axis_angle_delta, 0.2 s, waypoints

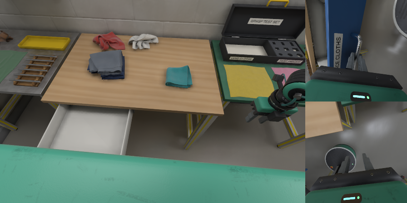R 400 -370 931, 1 0 -100, 0 -100 0, 40. L 183 354 708, 72 -1 -70, -70 0 -72, 12. Base. Head 5 57. Camera 122 5 1439, 54 5 -84, 9 -100 0

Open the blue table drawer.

right position: 0.0 0.0 0.0
left position: -0.7 0.1 0.0; rotation: 0.56 0.83 0.02 0.3; gripper: 0.1
base: 0.0 0.0 0.0
